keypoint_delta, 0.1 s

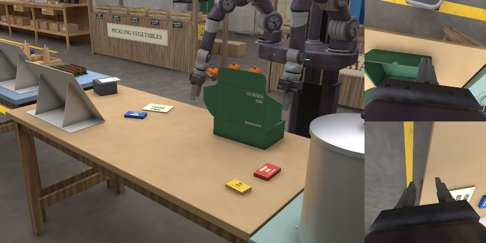R 64 606 1935, -19 98 8, -39 0 -92, 50. L 446 542 1557, -13 99 -10, 72 3 -70, 0. Base. Camera 662, 0 36 93, 100 0 0

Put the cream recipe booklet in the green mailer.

R501500501 L501500500503500497496500504 B504497500
